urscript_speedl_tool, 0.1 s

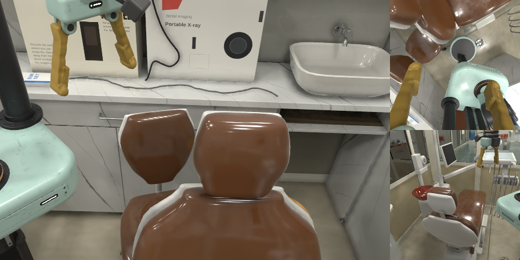R -132 268 460, 0 100 0, -71 0 -71, 100. Camera 1678, 3 63 78, 100 -5 0

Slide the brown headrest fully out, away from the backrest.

speedl(in_tool([-0.007, -0.032, 0.051, 0.27, 0.02, -0.26]), a=5)
rq_move(0)
